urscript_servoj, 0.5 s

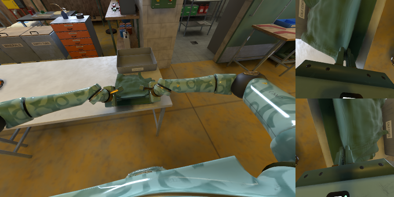R joints 79 34 -99 100 -152 57 -26, 551 -82 61, 49 30 -81, 85 0 52, 7. L joints 79 36 -97 99 -149 56 -30, 558 99 62, 49 -30 -82, -86 0 -51, 8. Torso joints 327. Base. Head -10 52. Camera 144 -13 556, 61 -11 -79, -17 -98 0
servoj([1.3857, 0.5958, -1.7257, 1.7453, -2.6561, 0.9936, -0.4610]) # right
rq_move(240) # right
servoj([1.3777, 0.6320, -1.6998, 1.7294, -2.6019, 0.9763, -0.5278]) # left
rq_move(236) # left
set_torso([0.327])
set_base([0.000, 0.000, 0.0000])
set_head([-0.1740, 0.9063])

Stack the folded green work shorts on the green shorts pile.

servoj([1.3820, 0.5950, -1.7303, 1.7521, -2.6543, 1.0107, -0.4557]) # right
rq_move(245) # right
servoj([1.3742, 0.6332, -1.7041, 1.7376, -2.6022, 0.9864, -0.5253]) # left
rq_move(237) # left
set_base([0.000, 0.000, 0.0001])
